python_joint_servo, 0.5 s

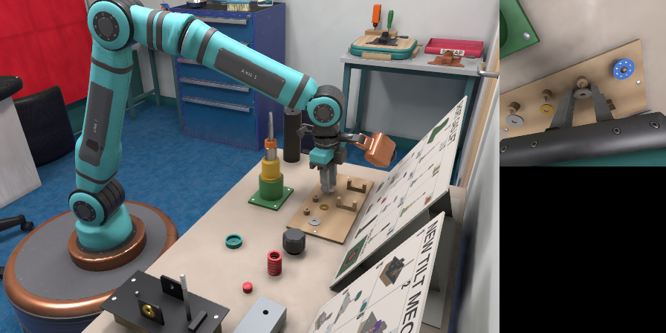R joints 4 15 99 2 60 21, 803 -51 32, 10 2 -99, 43 90 6, 28. Camera 781 -970 606, -18 85 -50, 98 19 -3
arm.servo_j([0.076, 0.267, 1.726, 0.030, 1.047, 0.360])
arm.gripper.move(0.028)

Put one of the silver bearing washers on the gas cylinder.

arm.servo_j([0.083, 0.183, 1.689, 0.003, 1.120, 0.347])
arm.gripper.move(0.001)
